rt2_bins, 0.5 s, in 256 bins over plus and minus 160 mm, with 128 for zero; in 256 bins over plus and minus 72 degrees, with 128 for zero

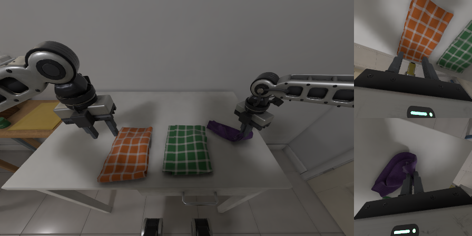R 423 -276 209, -7 -8 -99, -89 -44 10, 6. L 348 223 303, 0 0 -100, 16 -99 0, 49. Base. Head 0 45. Camera 122 0 594, 71 0 -71, 0 -100 0

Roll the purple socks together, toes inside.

0 152 148 121 111 160 167 245 128 128 128 128 128 128 141 128 128 128 128 128
